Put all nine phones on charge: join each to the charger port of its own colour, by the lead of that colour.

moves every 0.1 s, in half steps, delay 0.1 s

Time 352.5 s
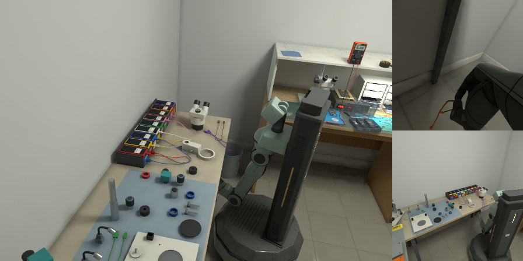C531 R492852672476597494474500596000t523546629i525562631m508554578r487550570e583841614

hold
hold
hold
hold
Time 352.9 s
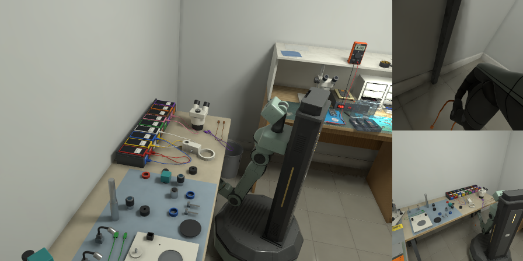C531 R492852672476597494474500596000t523546629i525562631m508554578r487550570e583841614

hold
hold
hold
hold
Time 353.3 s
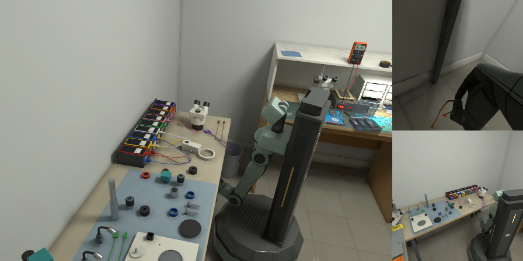C531 R492852672476597494474500596000t523546629i525562631m508554578r487550570e583841614

hold
hold
hold
hold
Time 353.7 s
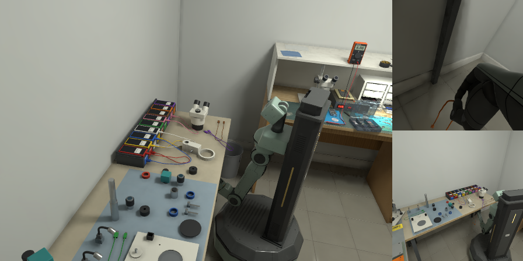C531 R492852672476597494474500596000t523546629i525562631m508554578r487550570e583841614

hold
hold
hold
B499500500
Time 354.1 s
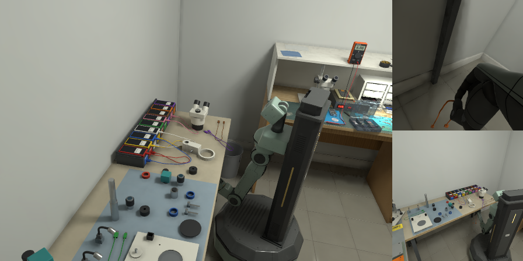C531 R492852672476597494474500596000t523546629i525562631m508554578r487550570e583841614

B495500500
B487500500
B479500500
B472500499
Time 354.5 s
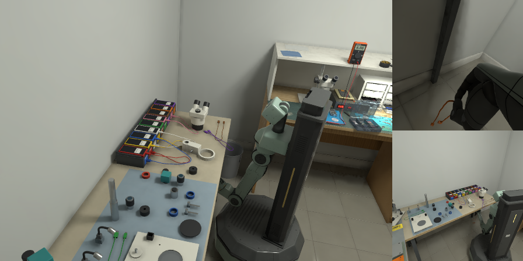C531 R495852670477597494474500596000t523546629i525562631m508554578r487550570e588841611

B466500499
B460500500
B454500500
B449500500
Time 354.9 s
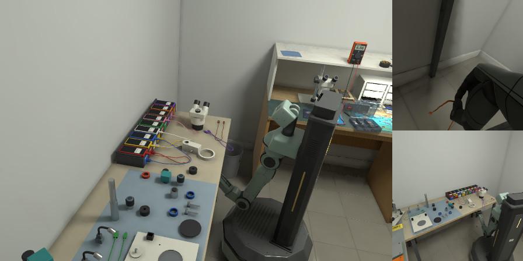C531 R509852662477597494474500596000t523546629i525562631m508554578r487550570e603841602

B446500499
B442500499
B440500499
B438500500
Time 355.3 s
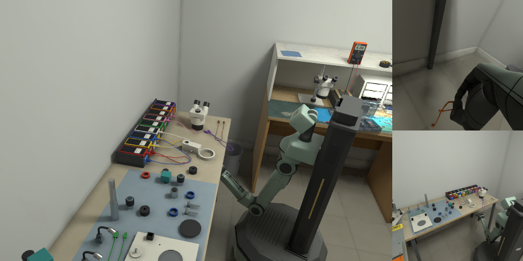C531 R530852650477597494474500597000t523546629i525562631m508554578r487550570e624841589

B438500500
B438500500
B439500499
B441500499
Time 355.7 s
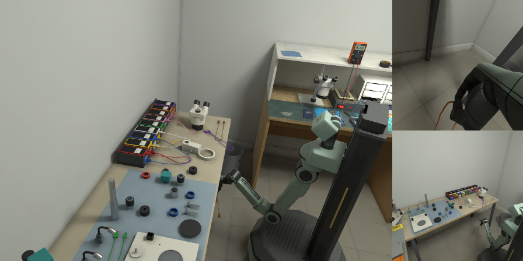C531 R554852635476597494474500597000t523546629i525562631m508554578r487550570e648841575

B445500499
B449500500
B453500500
B458500500
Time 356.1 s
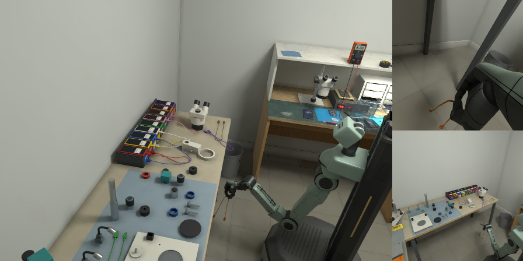C531 R574852623476597494474500597000t523546629i525562631m508554578r487550570e668841563

B464500500
B471500500
B478500500
B485500500
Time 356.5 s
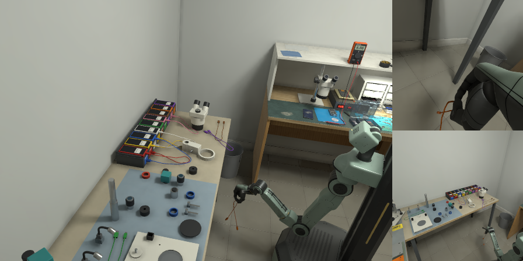C531 R587851615476597494474500597000t523546629i525562631m508554578r487550570e679841556

B493500500
hold
hold
hold
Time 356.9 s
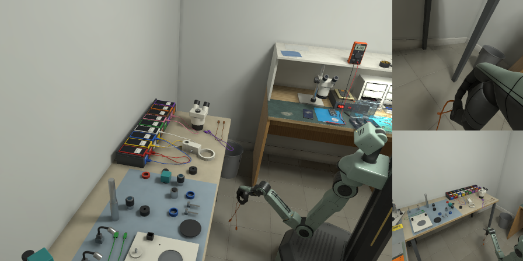C531 R590852614476597494474500597000t523546629i525562631m508554578r487550570e681841555

hold
hold
hold
hold
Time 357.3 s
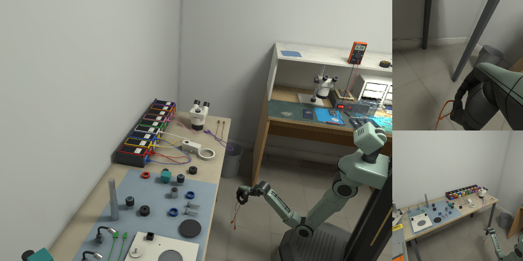C531 R590852614476597494474500597000t523546629i525562631m508554578r487550570e681841555

hold
hold
hold
hold
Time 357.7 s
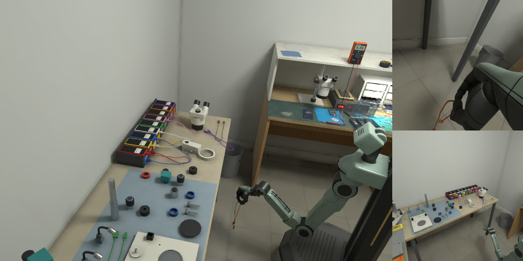C531 R590852614476597494474500597000t523546629i525562631m508554578r487550570e681841555

hold
hold
hold
hold
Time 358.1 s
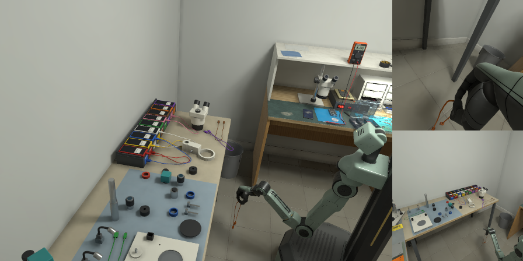C531 R590852614476597494474500597000t523546629i525562631m508554578r487550570e681841555

hold
hold
R500498500
R500494500
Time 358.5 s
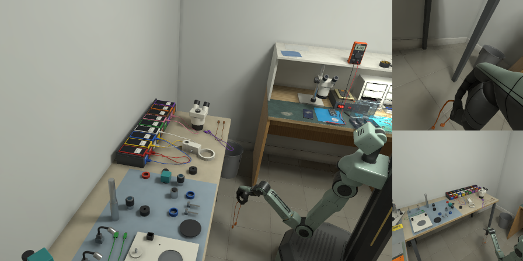C531 R590852614476597494474500597000t523546629i525562631m508554578r487550570e680841555

R500488500e500488500
R500482500e502478499
R500476500e502472499
R500470500e502468499
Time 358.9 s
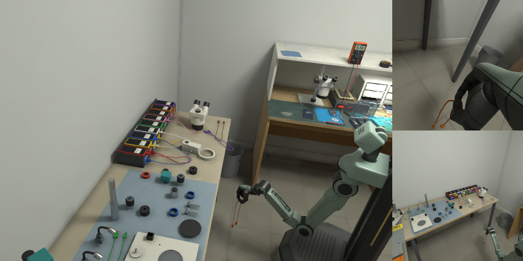C531 R590848614476597494474500597000t523546629i525562631m508554578r487550570e680837555

R500462500e500462500
R500458500e500460500
R500454500e498458501
R500448500e495456502
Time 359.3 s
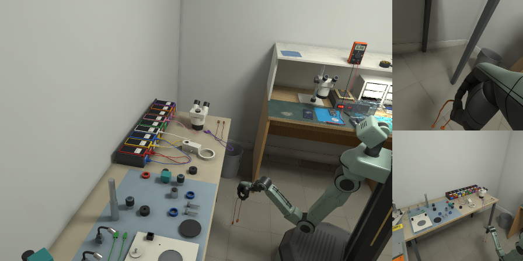C531 R590840614476597494474500597000t523546629i525562631m508554578r487550570e680828555

R500450500e496458502
R500458500e500460500
R500458500e500460500
R500458500e500460500
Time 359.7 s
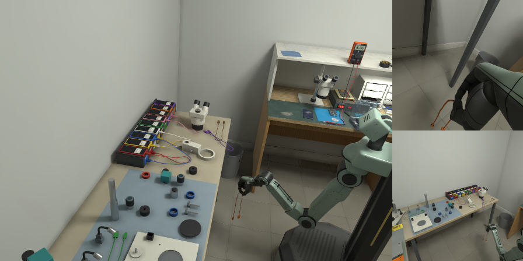C531 R589829614476597494474500597000t523546629i525562631m508554578r487550570e680819555

R500462500e502460499
R500462500e502460499
R500460500e500460500
R500460500e500460500
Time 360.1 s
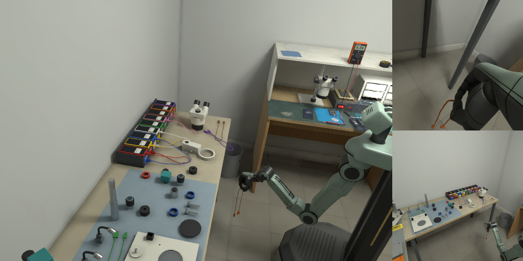C531 R589821614476597494474500597000t523546629i525562631m508554578r487550570e680812555

R500458500e500460500
R500460500e500460500
R500462500e502460499
R500458500e500460500
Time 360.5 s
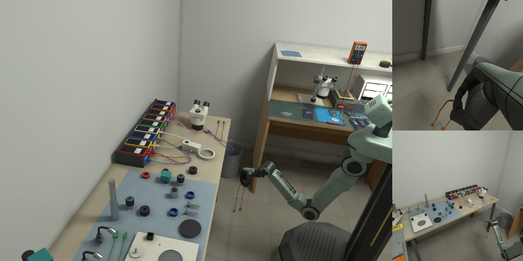C531 R589811614476597494474500597000t523546629i525562631m508554578r487550570e680801555

R500458500e500460500
R500460500e500460500
R502462499e502460499
R500462500e502460499
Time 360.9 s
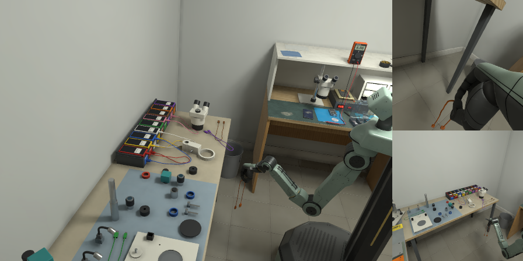C531 R589802614476597494474500597000t523546629i525562631m508554578r487550570e680792555

R500458500e500460500
R500458500e498460501
R500460500e500460500
R500462500e502460499
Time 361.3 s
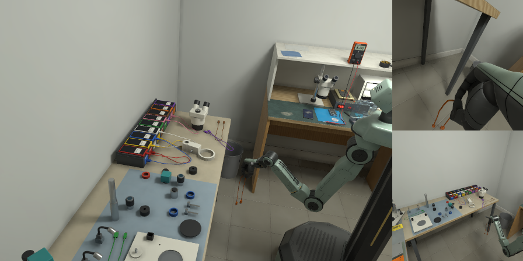C531 R590793614476597494474500597000t523546629i525562631m508554578r487550570e680783555

R500458500e500460500
R500460500e500460500
R500458500e500460500
R500460500e502460499
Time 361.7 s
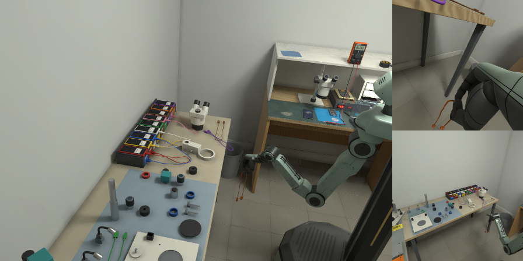C531 R590784614476597494474500597000t523546629i525562631m508554578r487550570e680774555

R500460500e500460500
R500460500e500460500
R500460500e500460500
R500460500e502460499
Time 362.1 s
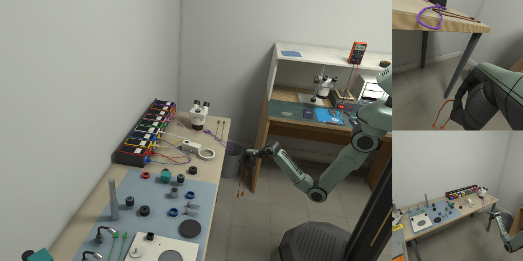C531 R590776614476597494474500597000t523546629i525562631m508554578r487550570e680768555

R500460500e502460499
R500460500e500460500
R500460500e500460500
R500458500e500460500
